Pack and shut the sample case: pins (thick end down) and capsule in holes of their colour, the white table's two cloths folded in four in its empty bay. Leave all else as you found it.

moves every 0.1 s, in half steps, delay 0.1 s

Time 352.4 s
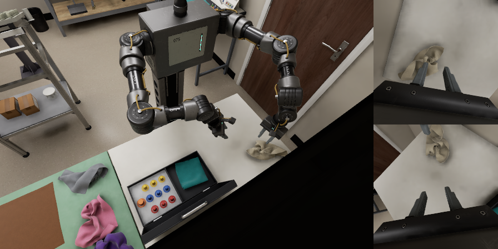C557 R563711377554584506495510401045e467650354 L611712369489599494436498577039e613627433

R498504498510512501500 L502508500509526491500
R498504498510512501500 L502508500508524489500
R500506500510514501500 L504510501508524489500
R502506500510514503503 L504508503508526489497
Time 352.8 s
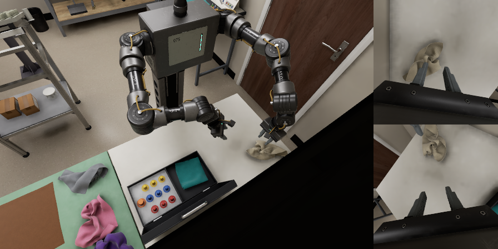C557 R562712377554584506486516402048e467651354 L611714369496600501450497587039e605627428

R500506500510514501500 L504510503508526489500
R500504498510514501500 L504508501508526489500
R498506500510514501500 L504508501508524489500
R500504498510514501504 L504508499506524487500
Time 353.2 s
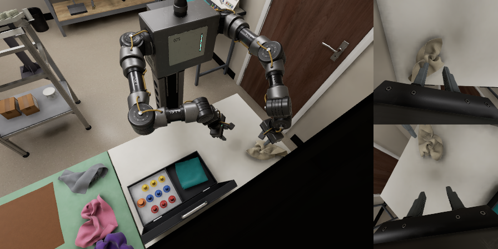C557 R563713376553584507477523406051e467653354 L612716369504600507466495594036e598629424

R500504500510514499500 L504510501506526487500
R500504500510514499500 L504508499506526487500
R500506500510514499500 L504508499504526488500
R500504498510514499503 L502508498504526488500
